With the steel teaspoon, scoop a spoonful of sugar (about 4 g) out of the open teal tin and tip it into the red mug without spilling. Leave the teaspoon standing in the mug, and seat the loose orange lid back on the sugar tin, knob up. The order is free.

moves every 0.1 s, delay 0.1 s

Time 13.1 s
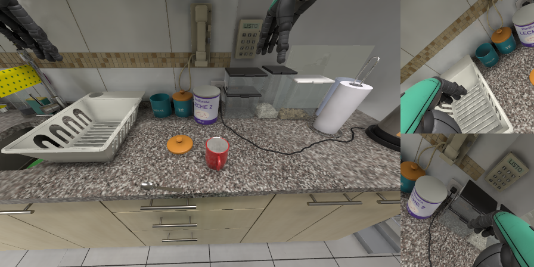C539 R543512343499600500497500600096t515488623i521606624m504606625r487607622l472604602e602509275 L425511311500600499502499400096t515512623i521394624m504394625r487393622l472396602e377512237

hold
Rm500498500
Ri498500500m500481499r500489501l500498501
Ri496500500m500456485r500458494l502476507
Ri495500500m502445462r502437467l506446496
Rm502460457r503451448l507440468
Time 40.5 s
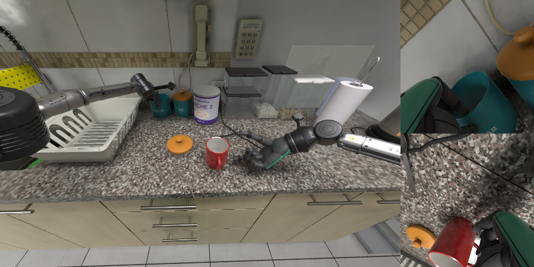C539 R532577325402500520500600501073t517487622i511607623m506543574r490540566l479539559e626538245 L444580406494596529520529407000t515463624i517449625m506455563r490458556l478458551e421529290

hold
R501499500500499499500t499512502i501496502
R502497501502497497500t499516501i500490503
R504493504505494495500t499514499i500489503
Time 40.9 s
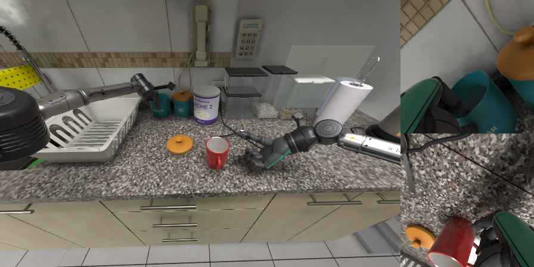C539 R532577325402501519501600501066t516494624i513605624m506544574r490540566l479539560e626538245 L444580406494596529520529407000t515462624i517449625m506455563r490457556l478458551e421529290

R506489506508491493500t500510494i501489502
R508486507511488490500t500510487i501490496
R510483509513485487500t501511484i501492494
R510482512515482485500t501512488i501492488
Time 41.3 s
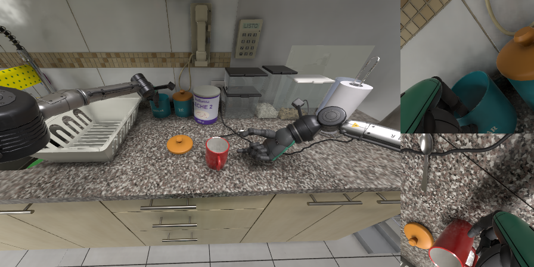C539 R535573327401511505512598515040t516511615i514589624m506544574r490540566l479539560e625537247 L444580406494596529520529407000t515462624i517449625m506455563r490457556l478458551e421529290

R507486517516480484500t501513494i502490485
R503493521517480483500t501510498i502489488
R500497524517480483500t501509500i502490495
R499500526517480483500i501490499
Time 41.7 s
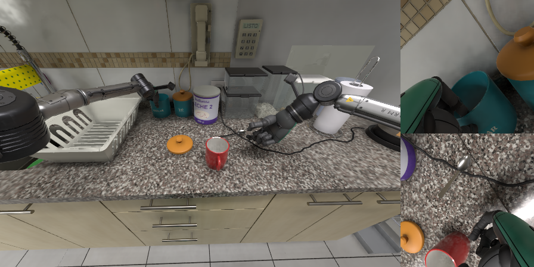C539 R538569334408535483525587542020t517525606i517576608m506544574r490540566l479539560e622535256 L444580406494596529520529407000t515462624i517449625m506455563r490457556l478458551e421529290

R498501526517480483500t499499500i499499499
R498502526518480483500t499499499i500495498m500500498r500500499l500500499
R497501525518480483500t499496500i500496500m500499500r500500501l501500500e483491522
R497501525517480483500t500501500m500500501r500500501
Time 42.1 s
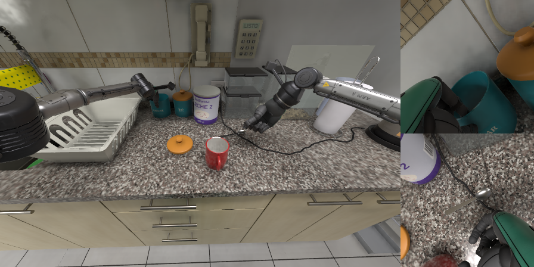C539 R538571346429564470526564572014t517526606i517567607m506543573r490540565l479539559e613532270 L444580406494596529520529407000t515462624i517449625m506455563r490457556l478458551e421529290

R497502524517481483500i500499500m500500501
R497503524518481484500t501510497i501492497m500500498r500500498l500500498
R497502524518480484500t501501500i500498500m500501500r499500500l499500500
R497502523518480483500t501502499i501497499m500501500r500500499
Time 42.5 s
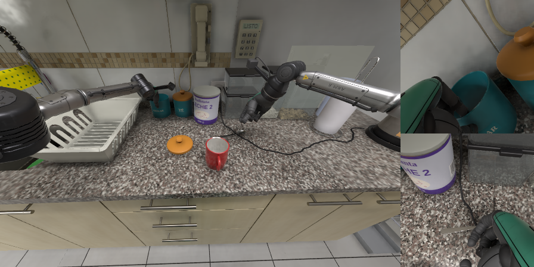C539 R538573355452583471517542589006t517531605i518562606m506543573r490540565l479539559e608530276 L444581406494596529520529407000t515462624i517449625m506455563r490457556l478458551e421529290

R497502523518480483500t500497502i499503502m500500501r500500501l500500501
R497505521517481483500t500499501
R497513517516482484500
R497521511515483486500
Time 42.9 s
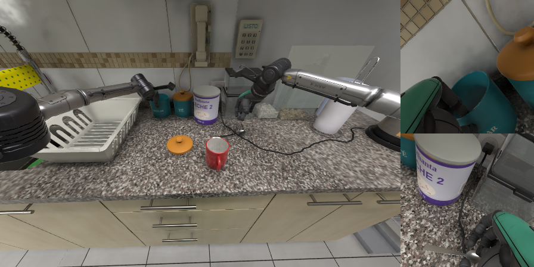C539 R538576365484598485494514599010t518530606i517565608m506543574r490540566l479539559e601529281 L444581406494596529520529407000t515462624i517449625m506455563r490457556l478458551e421529290

R498528505513486489500
R499529500510489492500 Lt504487495i502509496
R499523498507492494500
R499514498504495496500
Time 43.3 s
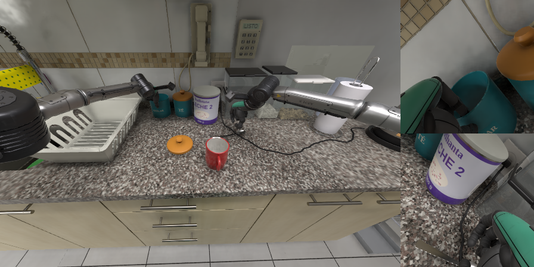C539 R538586367498600497479502598010t518529606i517565608m506543574r490540566l479539559e602532281 L444581406494596529520529407000t515462624i517448625m506455563r490457556l478458551e421529290

R499506499
hold
hold
hold
R502507502
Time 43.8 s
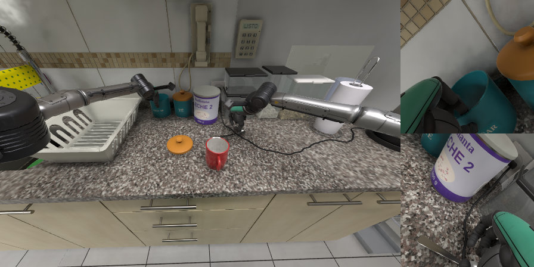C539 R538589367500600499476501597010t518529606i517565608m506543574r490540566l479539559e602533281 L444581406494596529520530407000t516461624i517448625m506455563r490457556l478458551e421529290

R503515503501500500500
R502521503e498505502
R501521503
R501518501
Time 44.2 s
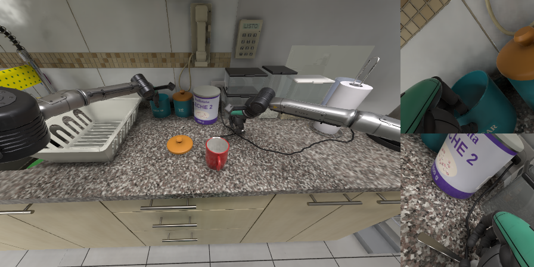C539 R538595368500600500476500597010t518529606i517565608m506543574r490540566l479539559e601535281 L444581406494596529520530407000t516461624i517448625m506455563r490457556l478458551e421529290

R501513500
R500507500
hold
hold
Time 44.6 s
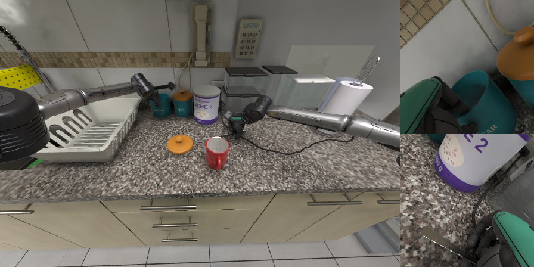C539 R539600368500600500476500597010t518529606i517565608m506543574r490540566l479539559e601537282 L444580406494596529520530407000t516461624i517448625m506455563r490457556l478458551e421529290

hold
hold
R500499499
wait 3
R500500499
R500503499
R500505499
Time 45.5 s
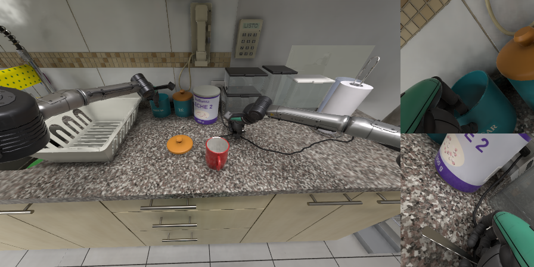C539 R538600368500600500476500597010t518529606i517565608m506543574r490540566l479539559e601537281 L444580406494596529520530407000t516461624i517448625m506455563r490457556l478458551e421529290

R500506500
R500506500
R500499500
R500499499
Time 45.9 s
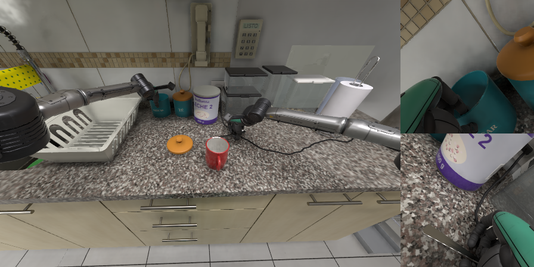C539 R539602368500600500476500597010t518529606i518565608m506543574r490540566l479539559e601538282 L444580406494596529520530407000t516461624i517448625m506455563r490457556l478458551e421529290

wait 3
Ri500499500
hold
R500499500
R500497500t500501500i500499500
R500496499t500505500i501495500
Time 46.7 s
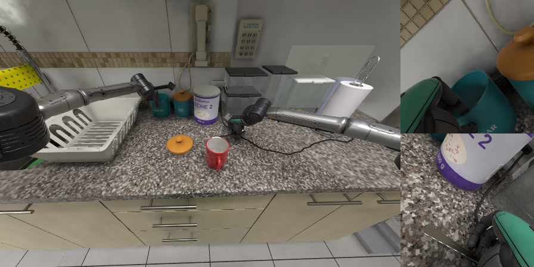C539 R539601368500600500476500597009t518529606i518564608m506543574r490540566l479539559e601537282 L444580406494596529520530407000t516461624i517448625m506455563r490457556l478458551e421529290

R500497499
Ri501495500
Rt500502500i500495500
Ri500495500
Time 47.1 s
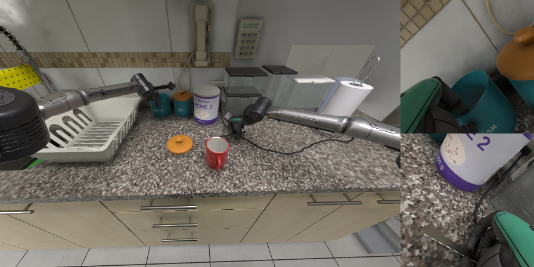C539 R539601368500600500476500597003t518534607i519559608m506543574r490540566l479539559e601537281 L444580406494596529520530407000t516461624i517448625m506455563r490457556l478458551e421529290

Rt500502500i501495500
Rt500503500i501495500
Rt500499499i500499499
Rt500502497i500497497m500500499r500500499l500500499
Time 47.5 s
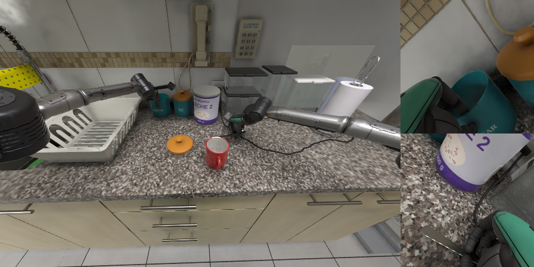C539 R538600368500600500476500597000t518535607i519555609m506543574r490540566l479539559e601537281 L444580406494596529520530407000t516461624i517448625m506455563r490457556l478458551e421529290

Rm500500497r500500497l500500498
Rt501504498i501496498l501500497
Rt501505498m500500497r500500497
Ri501495498m500500497r500500497l501501498
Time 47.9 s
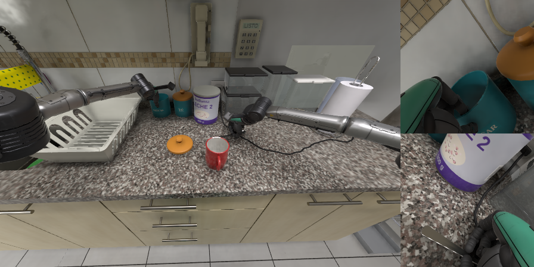C539 R538601368500600500476500597000t518535606i519554607m506543571r490540564l479539558e601537281 L444580406494596529520530407000t516461624i517448625m506455563r490457556l478458551e421529290

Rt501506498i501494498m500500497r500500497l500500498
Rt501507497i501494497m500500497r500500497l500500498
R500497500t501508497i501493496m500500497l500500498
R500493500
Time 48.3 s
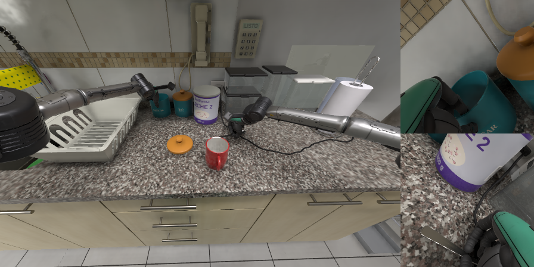C539 R538600368500600500476500597000t518535606i519554608m506543568r490540560l479540555e601537281 L444580406494596529520530407000t516461624i517448625m506455563r490457556l478458551e421529290

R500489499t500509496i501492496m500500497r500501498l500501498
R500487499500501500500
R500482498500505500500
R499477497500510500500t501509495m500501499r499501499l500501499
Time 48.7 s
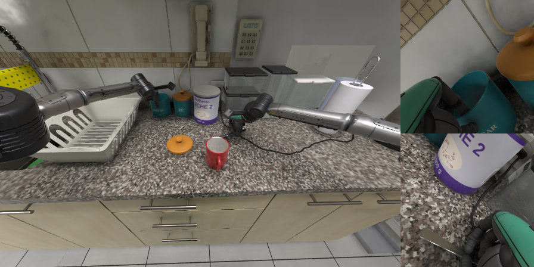C539 R538596368500600500477500597000t517535607i519554609m506543564r490541558l478541552e601535281 L444580406494596529520530407000t516461624i517448625m506455563r490457556l478458551e421529290

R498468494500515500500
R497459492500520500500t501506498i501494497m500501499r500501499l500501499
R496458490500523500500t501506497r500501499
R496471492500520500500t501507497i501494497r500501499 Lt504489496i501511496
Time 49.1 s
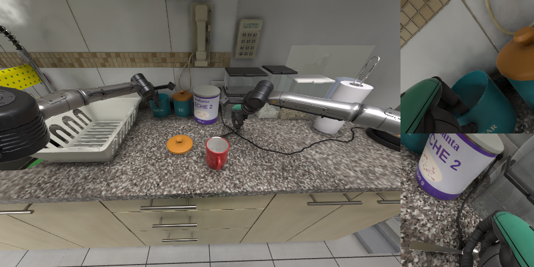C539 R538585366500600500496500600000t518539605i520550606m506544563r490541557l478542552e601531281 L444580406494596529520530407000t516461624i517448625m506455563r490457556l478458551e421529290

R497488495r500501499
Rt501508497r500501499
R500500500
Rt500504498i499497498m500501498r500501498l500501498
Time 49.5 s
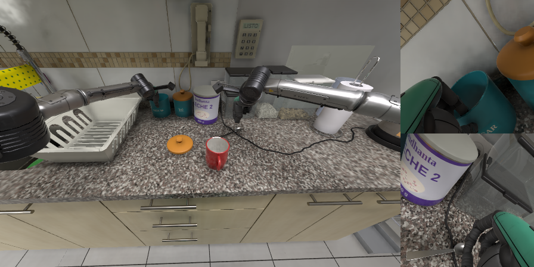C539 R537577364500600500514500599000t518539606i521549607m506545563r490543556l478542551e599528283 L444581406494596529520529407000t516461624i517448625m506455563r490457556l478458551e421529290

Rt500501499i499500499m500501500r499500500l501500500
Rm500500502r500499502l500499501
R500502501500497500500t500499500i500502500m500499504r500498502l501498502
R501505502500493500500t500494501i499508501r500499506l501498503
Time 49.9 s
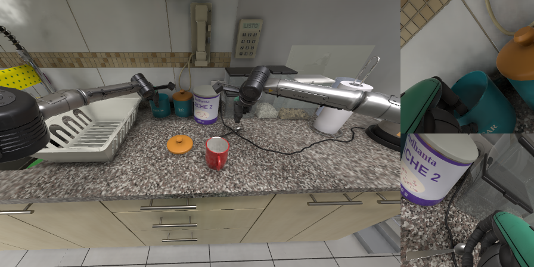C539 R537577364500600500514500599000t517539606i520551607m506545563r490542556l478542551e599528283 L444580406494596529520529407000t516461624i517448625m506455563r490457556l478458551e421529290

R501509505500488500500t500490501i498513501m500499508r500499509l501498505
R501512507500484500500t500491502i498512501m500500506l500499504
R501515508500481500500t500495500i499507500m500500506
R501517508500480500500m500500504l500500502
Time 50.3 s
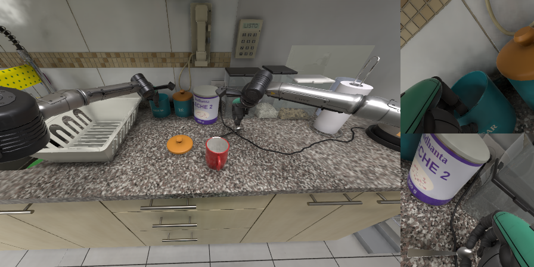C539 R537581366500600500498500600008t517531607i518563608m507544570r490541564l479539556e600530282 L444580406494596529520529407000t516461624i517448625m506455563r490457556l478458551e421529290

R501517509500479500500i500500499
R501516508500479500500i500499500l500500502
R500515507501481501500
R500515506501485501500l501500502
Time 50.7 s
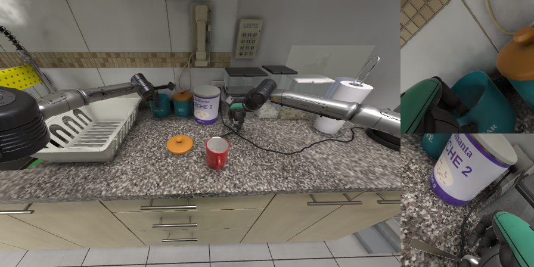C539 R537588370501600499469501595010t517529606i518565608m507544574r490541566l478539558e600534282 L444580406494596529520529407000t516461624i517448625m506455563r490457556l478458551e421529290

R500517504500491500500
R500519501500496500500
R500520499
R501517500
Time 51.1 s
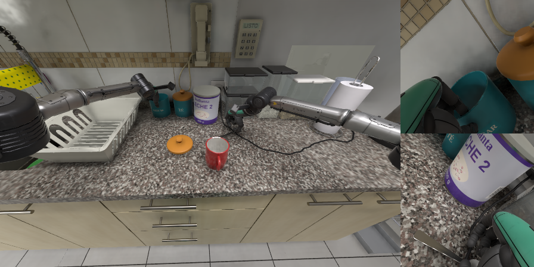C539 R537595371500600500455500589010t517529606i518565608m507544574r490541566l479539560e599538283 L444580406494596529520529407000t516461624i517448625m506455563r490457556l478458551e421529290

R501511500500500500500
hold
hold
R499499499
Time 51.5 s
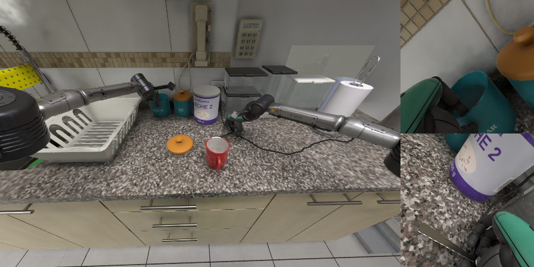C539 R538600372500600500455500589010t517529606i518565608m507544574r490541566l479539560e599540283 L444580406494596529520529407000t516461624i517448625m506455563r490457556l478458551e421529290

hold
R500501499
R500504500
R500506500
R500506500
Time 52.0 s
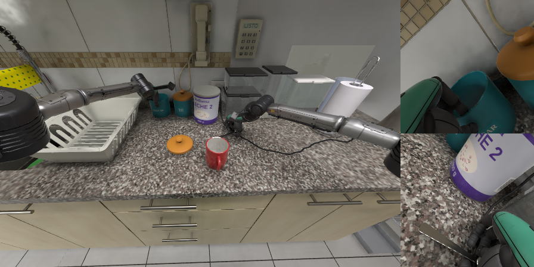C539 R537601372500600500455500589010t517529606i518565608m507544574r490541566l479539560e599540283 L444580406494596529520529407000t516461624i517448625m506455563r490457556l478458551e421529290

R500499499
Rt501500500
hold
hold
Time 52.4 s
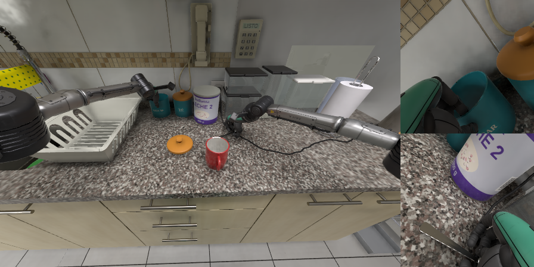C539 R537601372500600500455500589010t517529606i518564608m507544574r490541566l479539560e599540283 L444580406494596529520529407000t516461624i517448625m506455563r490457556l478458551e421529290

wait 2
Rt500503500i501497500 Lt503489496
Rt500505500i501495500
hold
Ri500495500
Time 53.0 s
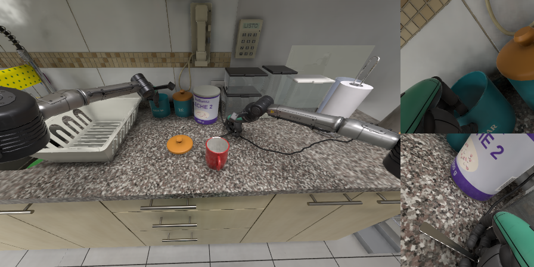C539 R537601372500600500455500589006t518531606i518562608m507544574r490541566l479539560e599540283 L444580406494596529520529407000t516461624i517448625m506455563r490457556l478458551e421529290

Rt500502500i500495500
Ri500495500
Rt500503500i501495500
Rt500499499i500499499
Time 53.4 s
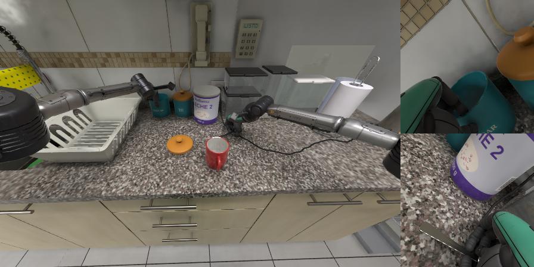C539 R537601372500600500455500589000t518535607i519556608m507544574r490541566l479539560e599540283 L444580406494596529520529407000t516461624i517448625m506455563r490457556l478458551e421529290

R500501499t500501498i500498498m500500499r500500499l500500499
Rt501504497i501496497m500500497r500500497l500500497
hold
Rt500505498i501495498m500500497r500500497l501500497
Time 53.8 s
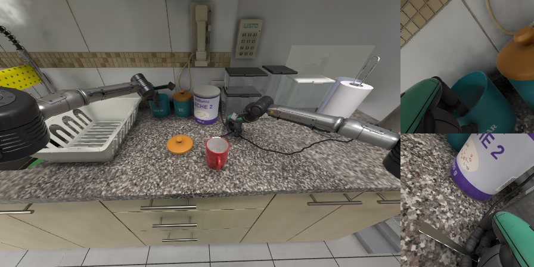C539 R537602372500600500455500589000t518535605i519555607m507544573r490541565l479539558e599540283 L444580406494596529520529407000t516461624i517448625m506455563r490457556l478458551e421529290

R500501500m500500497r500500497l501501498
Rm500500497l501501498
Rm500500497r500500497l500500498
Rm500500497l500500498
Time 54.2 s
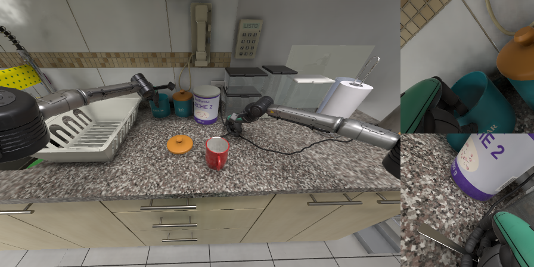C539 R537602372500600500455500589000t518535605i519554607m507544569r490541561l479540555e599540283 L444580406494596529520530407000t516461624i517448625m506455563r490457556l478458551e421529290

hold
Rm500500497r500501497l500501498
hold
hold
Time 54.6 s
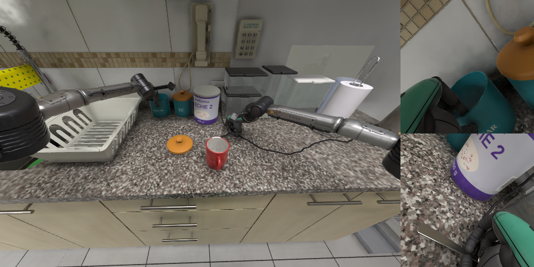C539 R537602372500600500455500589000t518535605i519554607m507544565r490541557l479541552e599540283 L444580406494596529520530407000t516461624i517448625m506455563r490457556l478458551e421529290

R500498500m500501498r499501499l500501499
R501496499 Lt502488496i502510497
R501493499
R500490500
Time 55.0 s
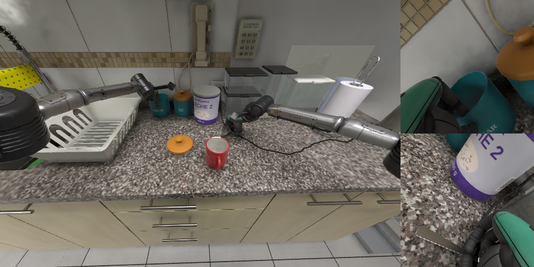C539 R537601371500600500455500589000t517535605i519554607m507545563r490542556l478542551e599540283 L444580406494596529520529407000t516462624i517448626m506455563r490457556l478458551e421529290

R500487500t501505498r500501499
R500486500
R500487499
R500488499
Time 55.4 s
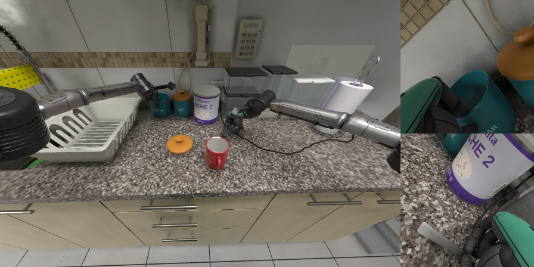C539 R537596372500600500455500589000t518536606i519553606m507545563r490543556l478542551e600538282 L444580406495596529520529407000t516462624i517449626m506455563r490457556l478458551e421529290

R500492500
R500496500
hold
hold
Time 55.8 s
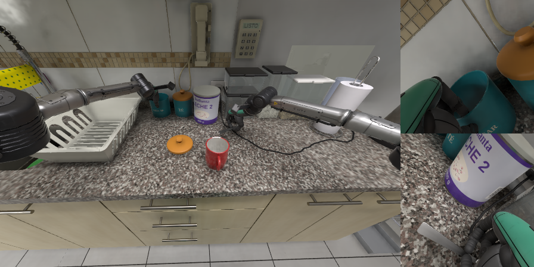C539 R537594371500600500455500589000t518536606i519553606m507545563r490543556l478542551e600537282 L444580406495596529520529407000t516462624i517449626m506455563r490457556l478458551e421529290

R499498499500504500500
R498497498500508500500
R496496496500514500500
R495495494500519500500
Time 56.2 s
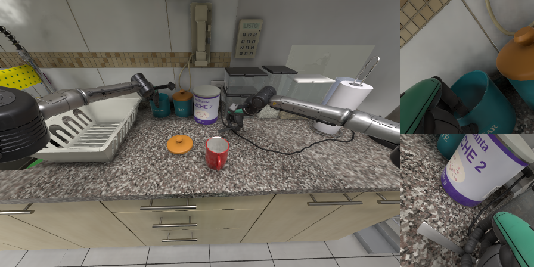C539 R537593371500600500462500592000t518536606i519553606m507545563r490543556l478542551e600537282 L444580406494596529520529407000t516462624i517449626m506455563r490457556l478458551e421529290

R493494493501522500500
R493493493501524500500
R493493493500525500500t501506497i500497500
R492493493500526500500
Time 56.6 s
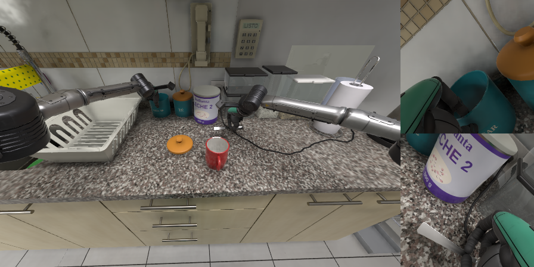C539 R534591368500600500493500600000t518536606i519553606m507545563r490543556l478542551e598535283 L444580406494596529520529407000t516462624i517449626m506455563r490457556l478458551e421529290

R492492493500526500500
R492492492500525500500
R493491491500525500500
R493490491500526499500
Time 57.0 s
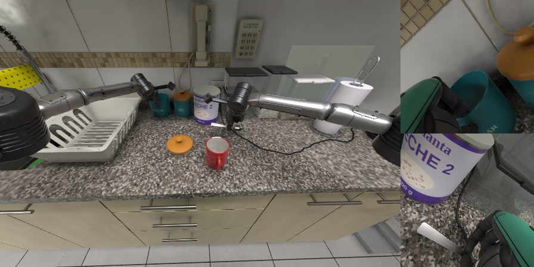C539 R531588365499600501529500596000t518536606i519553607m507545563r490543556l478542551e593533287 L444580406494596529520529407000t516462624i517449626m506455563r490457556l478458551e421529290

R493486490499527499500
R493484488499528500500
R493483487500528500500
R494483487500528500500
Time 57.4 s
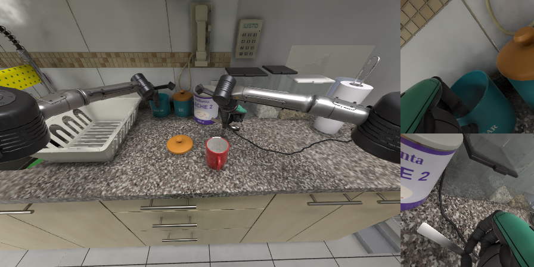C539 R529582361500600501564500577000t518536606i519553607m507545563r490543556l478542551e585531291 L444580406494596529520529407000t516462624i517449626m506455563r490457556l478458551e421529290

R494483487499527500500e475489508
R493483487499528500500e474483506
R493482487499528500500e473476504
R493482487499528500500e474477502
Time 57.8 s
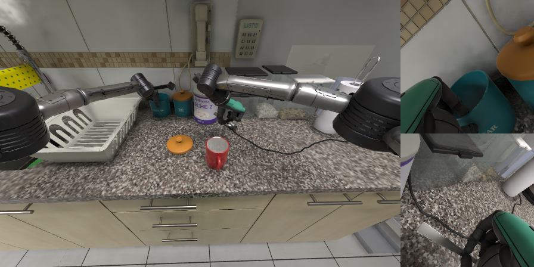C539 R526575356500600501589499546000t518536606i519553607m507545563r490543556l478542551e575527294 L444580406494596529520529407000t516462624i517449626m506455563r490457556l478458551e421529290

R494484487499527500500e474478501 Lt504487495
R494486486499527500500e476482500
R494488486500528501500e477480498 Le499500499
R494492485500528501500e477479496 Le499500499
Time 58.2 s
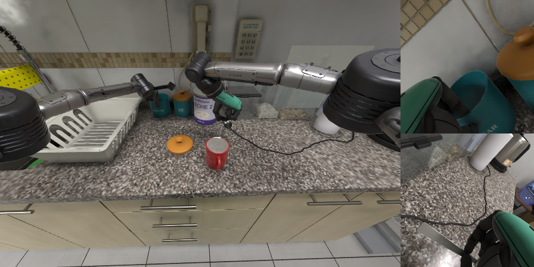C539 R524569351500600500600500509000t518536606i519553607m507545563r490543556l478542551e565518294 L444580406494596529520529407000t517462624i517449626m506455563r490457556l478458551e421529290

R494495485500528500500e478479494
R494499484499527500500e480485495
R494501484499527500500e483490496
R494501484500528501500e487493498
